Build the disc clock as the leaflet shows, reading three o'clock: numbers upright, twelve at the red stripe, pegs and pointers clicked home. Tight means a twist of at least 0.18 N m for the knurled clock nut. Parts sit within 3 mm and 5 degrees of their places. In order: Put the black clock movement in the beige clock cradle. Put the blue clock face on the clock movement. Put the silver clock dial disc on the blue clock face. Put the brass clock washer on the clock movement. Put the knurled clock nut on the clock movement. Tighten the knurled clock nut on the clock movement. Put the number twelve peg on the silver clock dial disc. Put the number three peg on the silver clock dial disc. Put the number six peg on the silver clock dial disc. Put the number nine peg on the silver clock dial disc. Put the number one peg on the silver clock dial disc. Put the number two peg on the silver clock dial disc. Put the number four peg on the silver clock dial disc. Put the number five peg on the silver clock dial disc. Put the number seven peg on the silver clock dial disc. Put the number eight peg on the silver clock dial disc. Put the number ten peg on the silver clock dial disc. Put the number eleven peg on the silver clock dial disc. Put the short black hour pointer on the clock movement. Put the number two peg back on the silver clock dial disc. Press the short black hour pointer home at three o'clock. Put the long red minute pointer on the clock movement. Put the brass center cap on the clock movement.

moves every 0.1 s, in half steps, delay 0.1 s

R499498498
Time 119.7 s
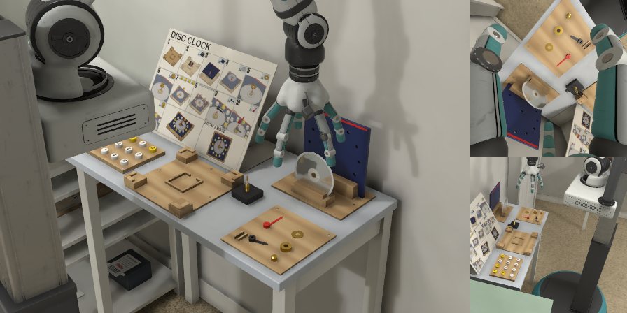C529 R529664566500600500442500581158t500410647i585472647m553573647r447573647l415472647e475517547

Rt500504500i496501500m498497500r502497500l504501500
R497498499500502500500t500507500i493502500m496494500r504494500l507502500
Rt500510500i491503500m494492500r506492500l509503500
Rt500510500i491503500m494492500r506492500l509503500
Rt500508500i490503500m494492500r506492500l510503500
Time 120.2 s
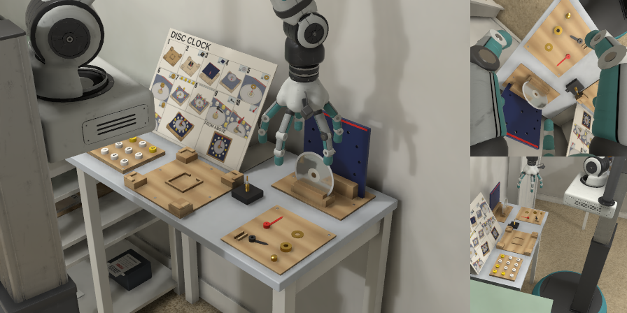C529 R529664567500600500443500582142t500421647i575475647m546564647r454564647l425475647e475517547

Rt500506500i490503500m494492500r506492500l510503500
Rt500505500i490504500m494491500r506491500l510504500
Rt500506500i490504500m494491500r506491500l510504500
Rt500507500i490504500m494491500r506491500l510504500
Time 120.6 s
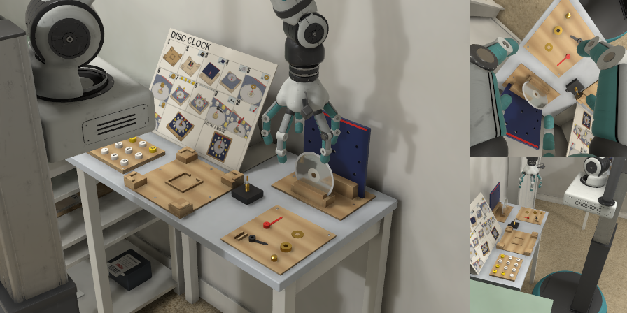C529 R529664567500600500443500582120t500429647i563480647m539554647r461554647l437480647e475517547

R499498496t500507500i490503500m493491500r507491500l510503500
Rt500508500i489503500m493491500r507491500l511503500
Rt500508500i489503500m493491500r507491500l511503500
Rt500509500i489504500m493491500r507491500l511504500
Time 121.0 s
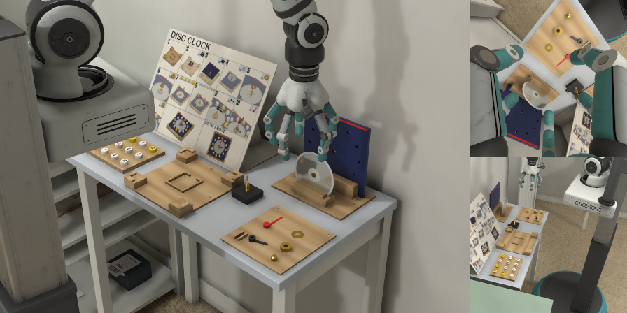C529 R529664566500600500443500582099t500437647i553483647m532544647r468544647l447483647e475517547

Rt500509500i489504500m493491500r507491500l511504500
Rt500509500i489504500m493490500r507490500l511504500
Rt500510500i489504500m493490500r507490500l511504500
Rt500510500i489503500m493490500r507490500l511503500
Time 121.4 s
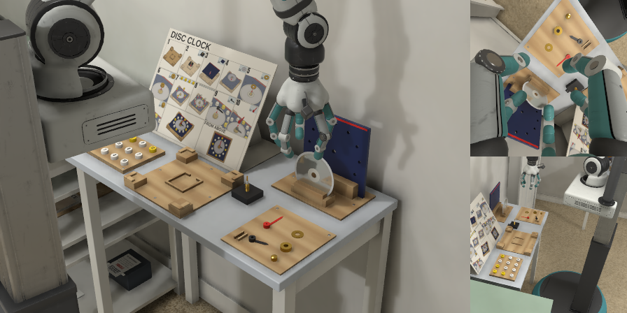C529 R529664566500600500443500582070t500450647i538488647m523532647r477532647l462488647e475517547

Rt500511499i488503499m493490499r507490499l512503499
Rt500511499i488504499m493490499r507490499l512504499 B499502500
Rt500511500i488504500m493491500r507491500l512504500 B494509500
Rt500511500i489504500m494491500r506491500l511504500 B488520500
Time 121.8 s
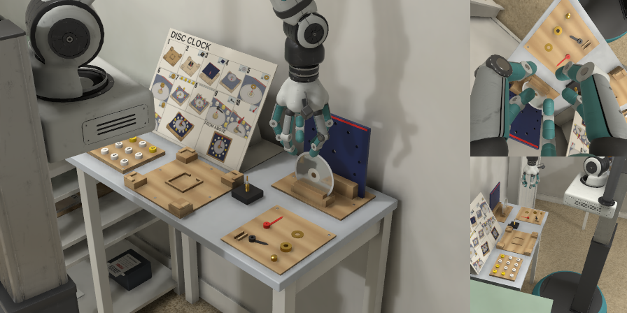C529 R528665567500600500443500582042t500464646i524492647m515521647r485521647l476492647e474517548

Rt500511500i495502500m497496500r503496500l505502500 B482529500
Rt500511500i496501500m497496500r503496500l504501500 B478536500
Rt500511500 B476540500
Rt500506497i488504494m492489494r508489494l512504494 B475542499
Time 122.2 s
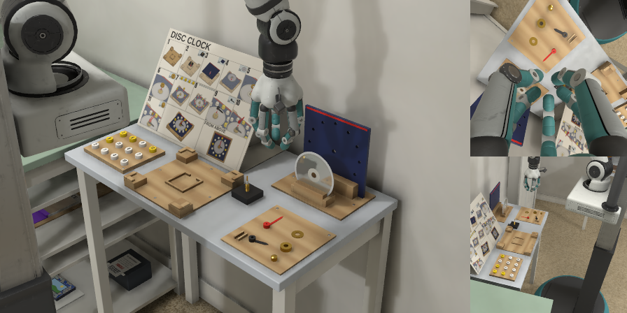C529 R511664574500600500443500582024t500478647i518494647m511515647r489515647l482494647e457517554

Rt500501500i499500500m499499500r501499500l501500500 B476540499
Rt500502501 B478535500
Rt500507498i493502496m496494496r504494496l507502496 B482529500
Rt500518490i478507484m487482484r513482484l522507484 B488520500
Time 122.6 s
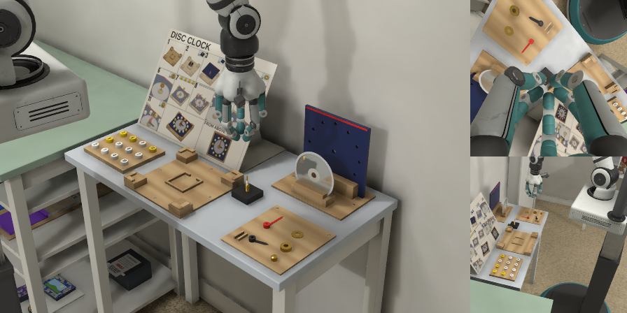C529 R494664581500600500443500582015t500482646i514495646m508512646r492512646l486495646e441517562

Rt500500501i503499501m502503501r498503501l497499501 B494510500
Rt500495503
Rm505507504r495507504
hold
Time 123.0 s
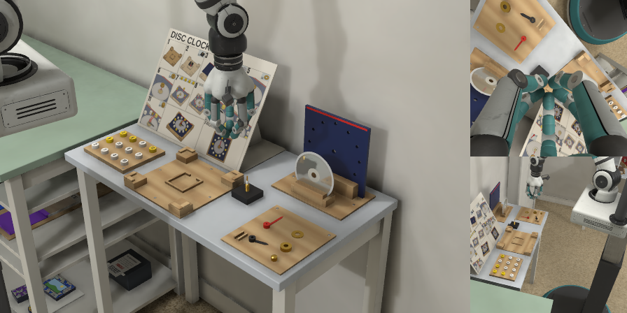C529 R492664582500600500443500582017t500483646i516495646m510513646r490513646l484495646e438517563

hold
hold
hold
hold
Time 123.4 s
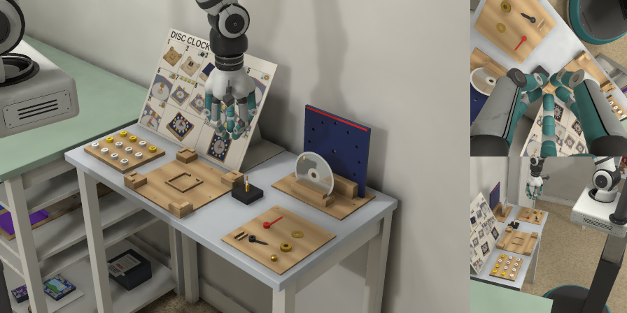C529 R492664582500600500443500582020t500482646i517494646m511515646r489515646l483494646e438517563

hold
R499500498
R499510498e500512500
R497524499e500528500
R497540499e503540501
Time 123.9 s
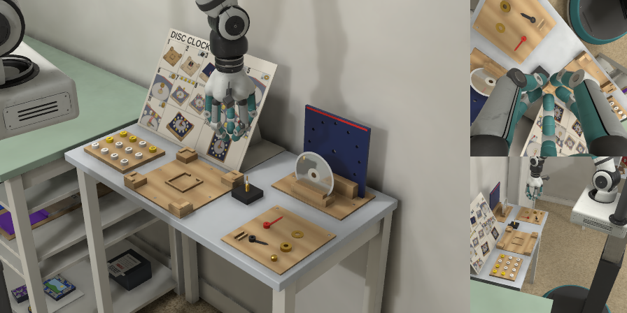C529 R492667582500600500443500582020t500482646i517494646m511515646r489515646l483494646e438520563

R499548498e507546502
R499548498e507546502
R499540498e502542499
R499536498e498540501
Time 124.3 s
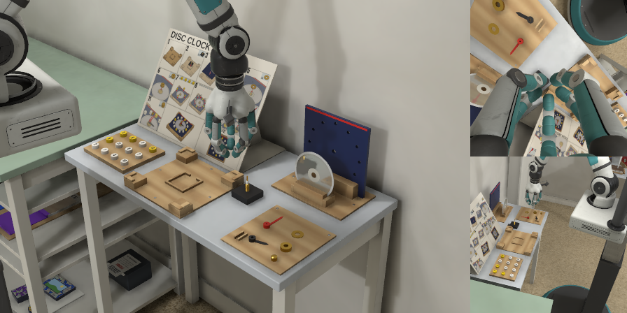C529 R492678582500600500443500582020t500482646i517494646m511515646r489515646l483494646e439530563

R497534499e496538499
R497522499e492530496
hold
R499498498
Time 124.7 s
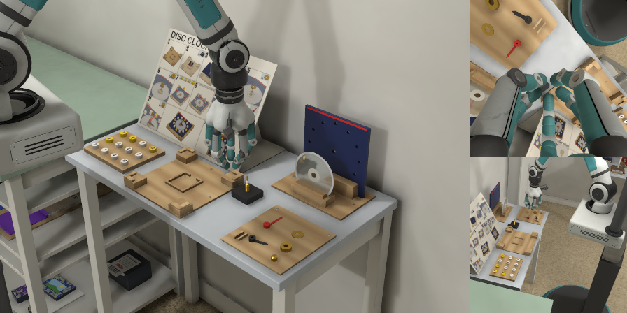C529 R492683582500600500443500582020t500482646i517494646m511515646r489515646l483494646e438536563

hold
hold
R499500498
R499504503500506500500
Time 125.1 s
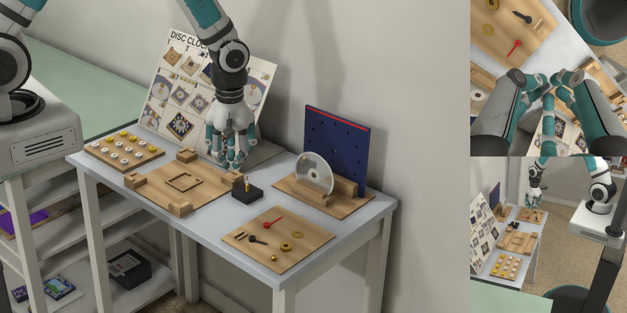C529 R492683582500600500443500582020t500482646i517494646m511515646r489515646l483494646e438536563

R500516513500520500500
R502526523500534500500
R504530528500550500500
R504530528500558500500
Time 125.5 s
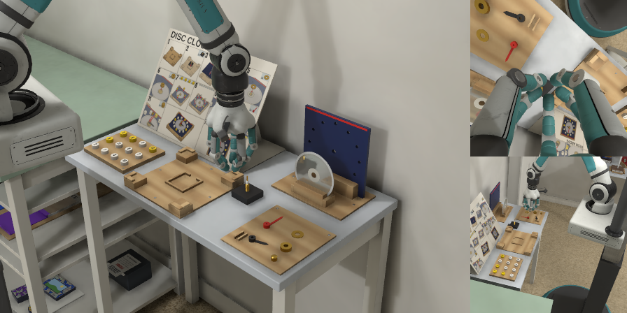C529 R492687586500600499459500591020t500482646i517494646m511515646r489515646l483494646e440538565

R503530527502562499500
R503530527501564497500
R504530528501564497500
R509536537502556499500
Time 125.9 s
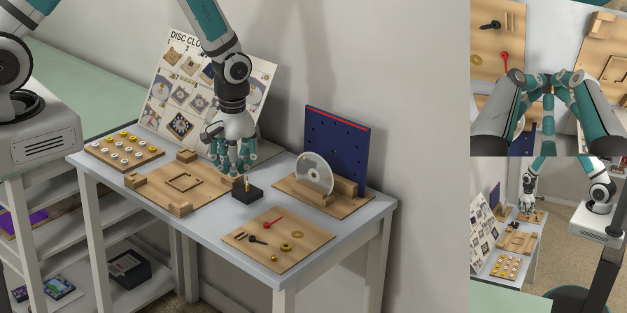C529 R494695593500600500512500599020t500482646i517494646m511515646r489515646l483494646e445545571

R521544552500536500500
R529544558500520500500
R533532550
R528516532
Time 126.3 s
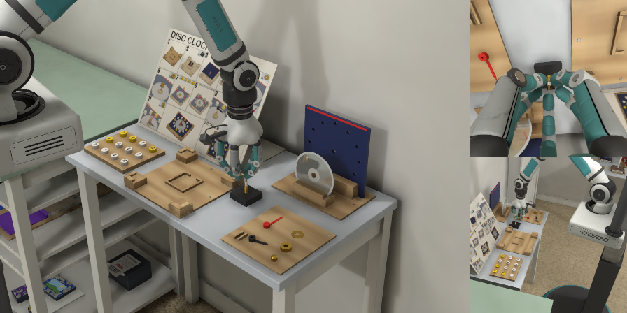C529 R499704605500600500530500595020t500482646i517494646m511515646r489515646l483494646e451555579

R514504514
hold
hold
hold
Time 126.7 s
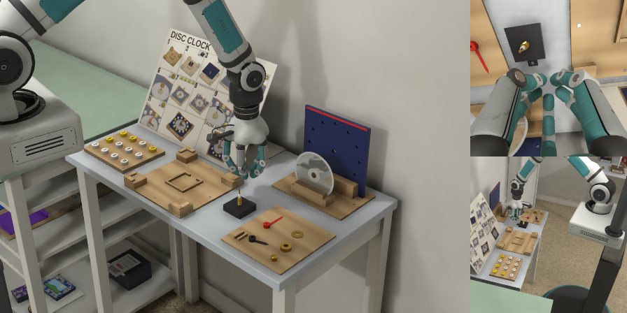C529 R501704607500600500530500595020t500482646i517494646m511515646r489515646l483494646e451557580

hold
R495496480500516500500t500497500i503499500m502502500r498502500l497499500
R489494462500534500500t500493500i507498500m504505500r496505500l493498500
R487492452500546500500t500490500i509497500m505508500r495508500l491497500
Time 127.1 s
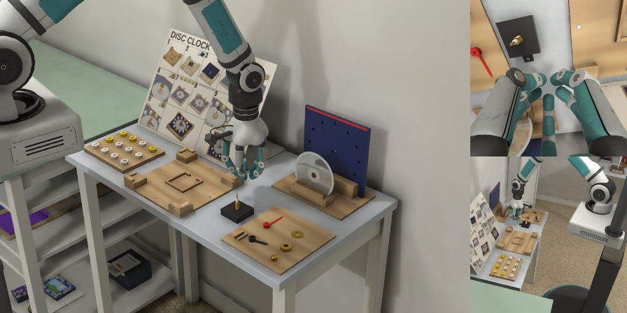C529 R500704603500600500541500591025t500479646i519493646m512516646r488516646l481493646e451555578

R485496450501552502500t500489500i511497500m506509500r494509500l489497500
R485512450500548500500t500489500i511497500m507510500r493510500l489497500
R485530452500538500500t500489500i512497500m507510500r493510500l488497500
R491550469500520500500t500489500i512496500m507510500r493510500l488496500
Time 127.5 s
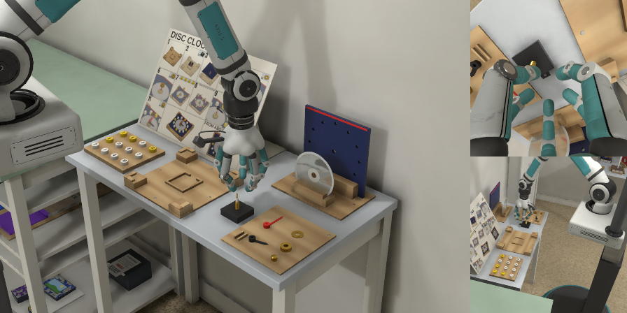C529 R497707593500600500570500572052t500465646i532490646m520527646r480527646l468490646e453554573

R496562489500506500500t500489500i512496500m507510500r493510500l488496500
R497554499t500490500i510496500m507509500r493509500l490496500
R498534501
R499514498
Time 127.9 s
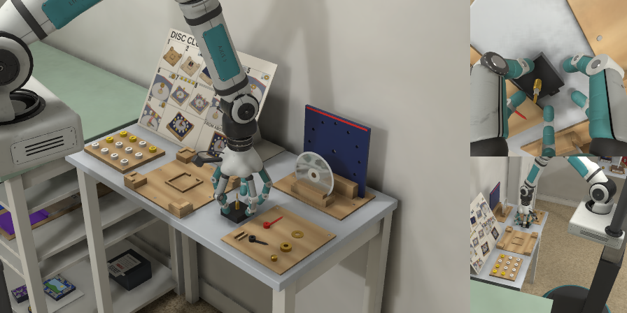C529 R497717591499600500572501570076t500455645i544485646m528538646r472538646l456485646e458562575

Rm501501500r499501500
Rt500496502l499500500
Rt500495502
R497510499t500495503
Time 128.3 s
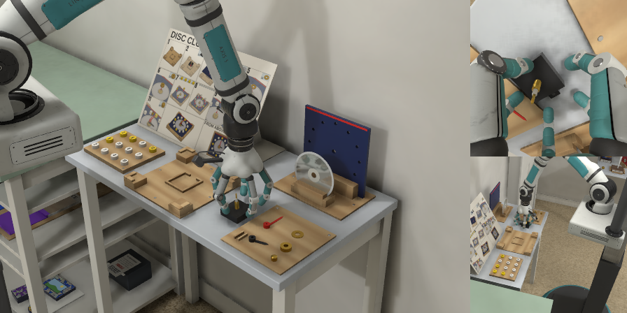C529 R497717591499600499572502569079t500454645i545485646m528539646r472539646l454485646e458562575

R497506499t500495503
R497484499
R499462498505502496500
R496456489t500501500
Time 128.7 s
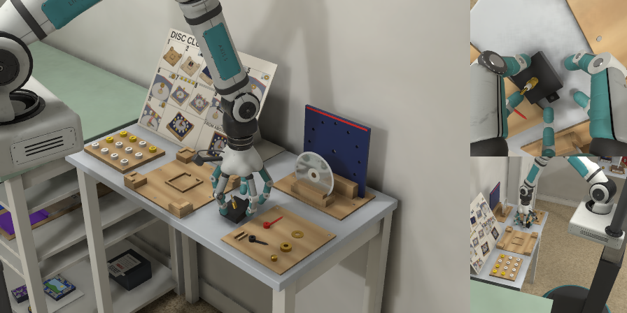C529 R497714591499600500572501569082t500449648i545485646m528539646r472539646l454485646e456559574

R491470482503502497500t500502499
R491510482t500503499
R495546485t500502499
R497550491
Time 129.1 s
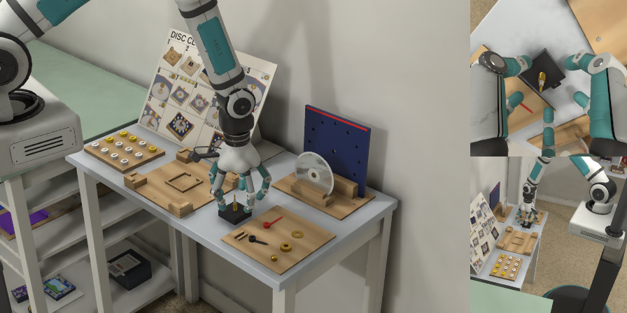C529 R495715588501600501573499568080t500452647i545485646m528539646r472539646l454485646e457559572

R499534496
R499514498
hold
hold
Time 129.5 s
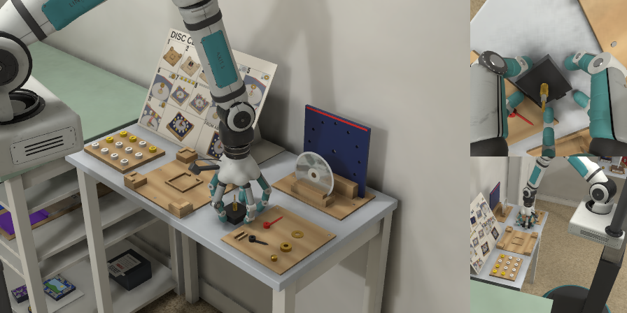C529 R496719588501600501573499568080t500452647i545485646m528539646r472539646l455485645e459562573

R497478499
R497454499l499501502
R497442497501498502500l500500501
R492452494
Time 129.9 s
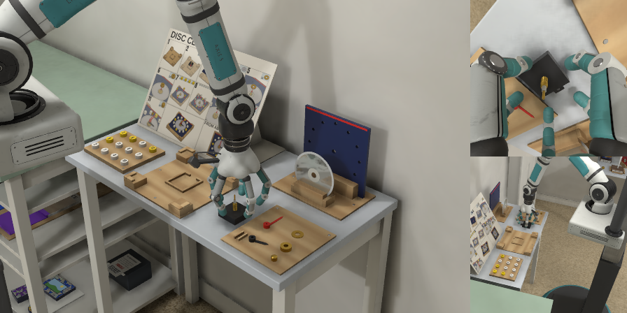C529 R495712588501600501573499569080t500452647i545485646m528539646r472539646l454485647e455556571

R492500494
R492548494
R496554495
R499534498
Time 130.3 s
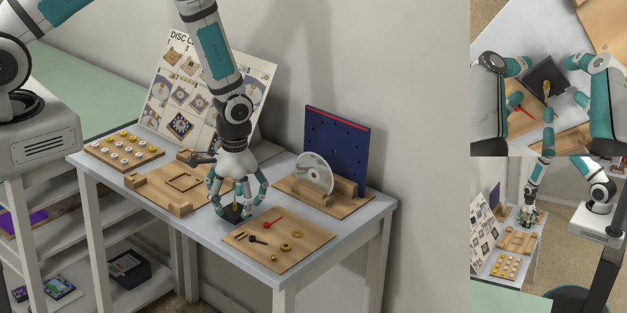C529 R494717587500600501572500569080t500452647i545485646m528539646r472539646l454485647e457560572

R497514499
R497504499
hold
hold
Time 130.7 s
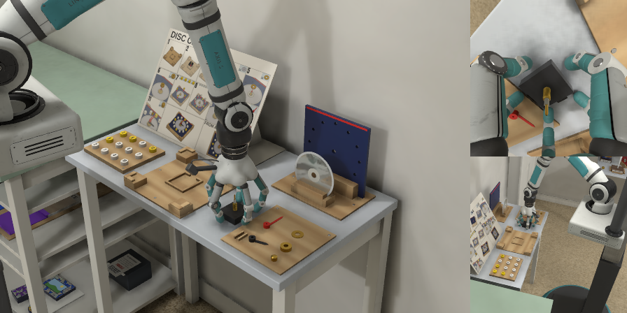C529 R494719587500600500572499569080t500452647i545485646m528539646r472539646l454485647e458562572

Rt500504500i497501500m498498500r502498500l504501500
Rt500505500i496502500m497496500r503496500l505502500
Rt500505500i496502500
Rt500505500i496502500m497496500r503496500l505502500
